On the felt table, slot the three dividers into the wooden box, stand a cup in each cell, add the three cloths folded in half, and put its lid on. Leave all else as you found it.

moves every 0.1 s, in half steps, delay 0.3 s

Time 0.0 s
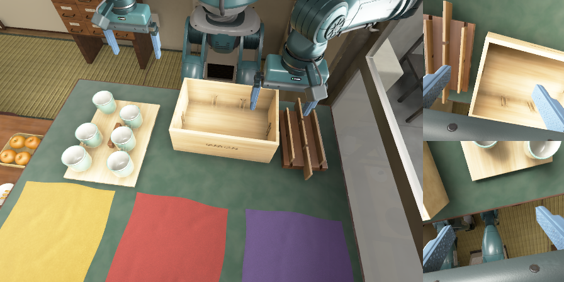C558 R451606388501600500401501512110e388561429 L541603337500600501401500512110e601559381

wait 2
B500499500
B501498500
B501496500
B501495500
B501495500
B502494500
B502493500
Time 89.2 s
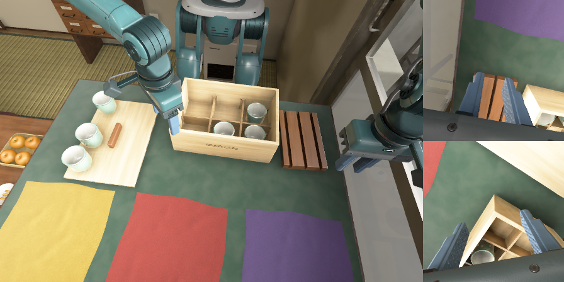C558 R474614335501600500440500580071e418544385 L573608303500600500401500512026e602541372

R400504476
R403502477
R401502478
R401504478
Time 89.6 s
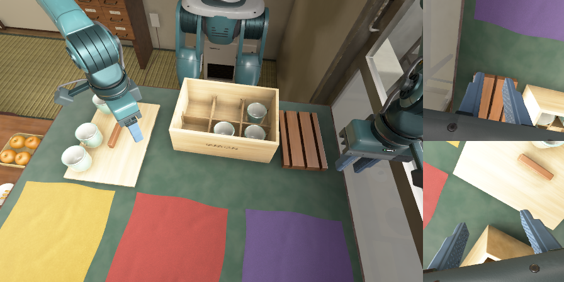C558 R453615330500600500440500580074e409544390 L573608303500600500401500512026e602541372

R403506477
R412510478500500500503
R424520482
R449538488
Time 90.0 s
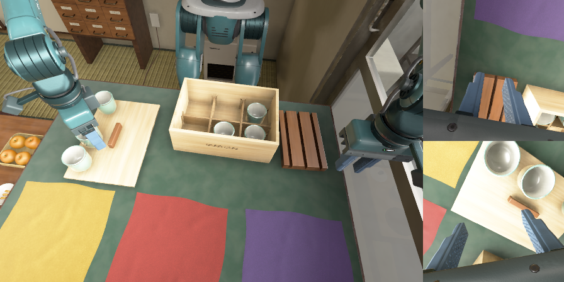C558 R432615325500600500440500580074e405544394 L573608303500600500401500512026e602541372

R469552492
R488558496
R497554497
R500544500
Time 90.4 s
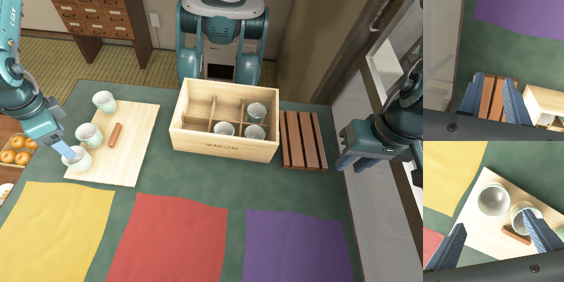C558 R416620321500600500440500580077e405547394 L573608303500600500401500512026e602541372

R500534500498500501497
R500528500
R500528500500500500500
R500526500
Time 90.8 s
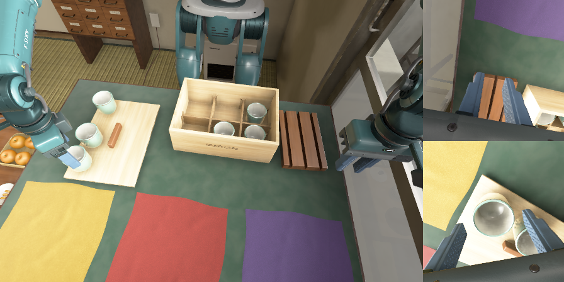C558 R415631321500600500440500580077e409553392 L573608303500600500401500512026e602541372

R502520499
R500512500
hold
hold
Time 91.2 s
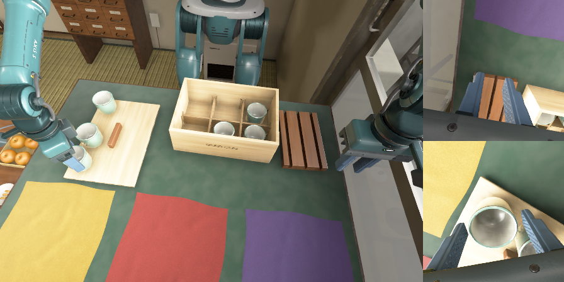C558 R415637321500600500440500580074e411556392 L573608303500600500401500512026e602541372

hold
R500500500500500500460
R500500500500500500460
R500500500500500500460
R500500500500500500460
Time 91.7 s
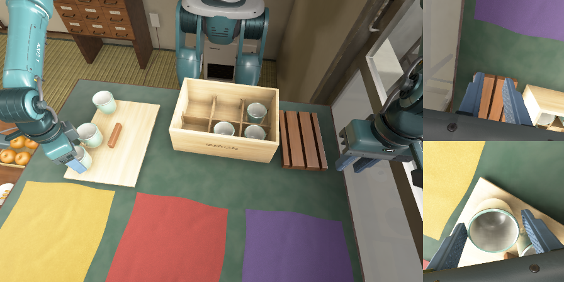C558 R415639321500600500440500580074e412557392 L573608303500600500401500512026e602541372

R500500500500500500490
R500500500500500500490
R500500500500500500490
hold
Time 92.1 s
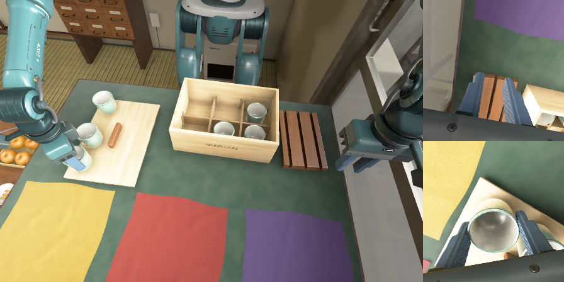C558 R415639321500600500440500580059e412557392 L573608303500600500401500512026e602541372

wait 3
R500492500
R500484500
R500478500
R500472500
R500458500
R502442499
R506434504
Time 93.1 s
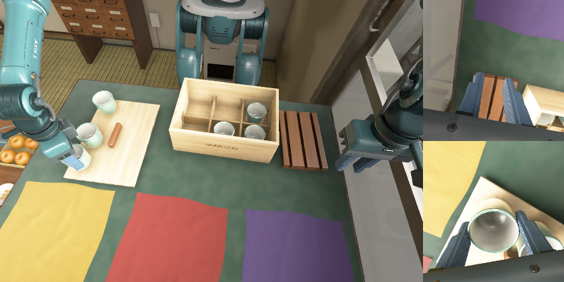C558 R415636321500600500440500580059e411555392 L573608303500600500401500512026e602541372

R515428505
R531426510
R548428517e481458511
R566444524e486466507
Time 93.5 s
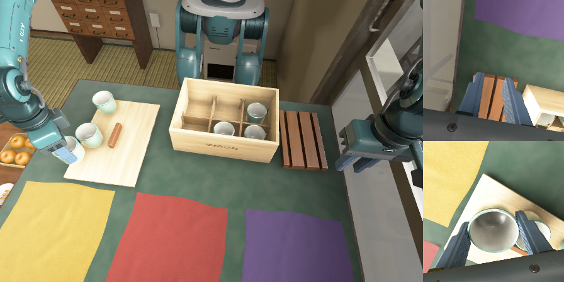C558 R415625321500600500440500580059e406550394 L573608303500600500401500512026e602541372

R578464528e494476502
R587484529
R588492528
R589500530
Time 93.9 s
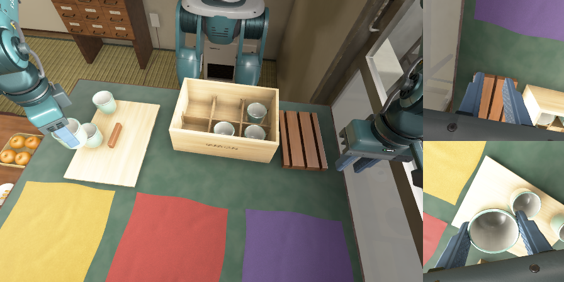C558 R424611324500600499440500580059e402542396 L573608303500600500401500512026e602541372

R589500530
R587500531
R587500531
R589500530
